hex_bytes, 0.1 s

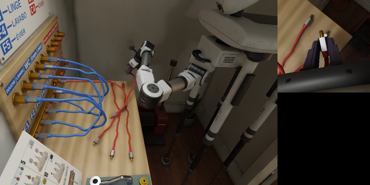R 7 585 996, -42 88 24, 52 2 85, 18. Camera 709, 7 60 80, 99 -12 0

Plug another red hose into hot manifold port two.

8D06E58298687F8730FF2
